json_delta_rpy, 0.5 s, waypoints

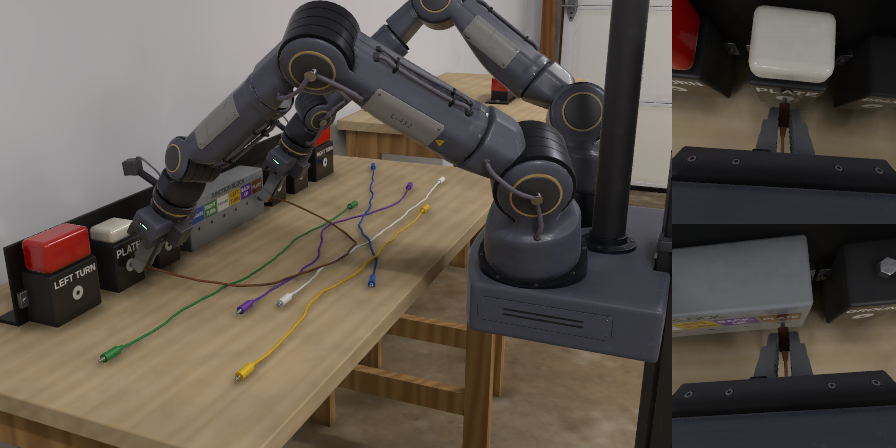R 671 -108 51, 53 0 -85, -1 -100 0, 12. L 672 304 50, 55 0 -84, 0 -100 0, 12. Base. Camera -153 1259 530, 41 -85 -33, -90 -43 -2

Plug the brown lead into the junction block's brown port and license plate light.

{"right": {"position": {"x": 11.1, "y": 0.3, "z": 0.6}, "rotation": {"roll": 0.1, "pitch": -0.4, "yaw": 0.1}, "grip": 0.00}, "left": {"position": {"x": 9.6, "y": -0.1, "z": 0.4}, "rotation": {"roll": 0.0, "pitch": -0.3, "yaw": 0.0}, "grip": 0.00}}
